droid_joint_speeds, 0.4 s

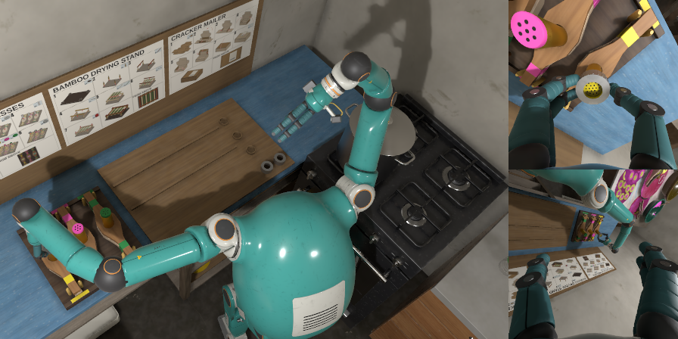R joints 168 53 -50 80 -37 92 154, 181 36 636, 0 67 -75, -64 57 51, 126, tips 0 -75 146, 12 74 147, -12 74 147. L joints 129 128 -110 74 -79 92 121, 283 714 143, 1 -2 -100, -87 50 -2, 39, tips 0 29 145, 12 -27 146, -12 -27 146. Torso joints 401. Base. Camera -459 524 1600, 46 -31 -83, -37 -92 13

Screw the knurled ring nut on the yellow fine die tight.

[0.01, 0.00, 0.00, -0.01, 0.00, 0.00, 0.00, 0.00, 0.000, 0.000, 0.000, 0.000, 0.000, 0.000, 0.000, 0.000, 0.000, 0.04, 0.00, -0.01, 0.03, -0.05, 0.03, -2.18, 0.81, 0.000, 0.000, 0.000, 0.000, 0.000, 0.000, 0.000, 0.000, 0.000, -0.001, 0.000, 0.000, 0.000]
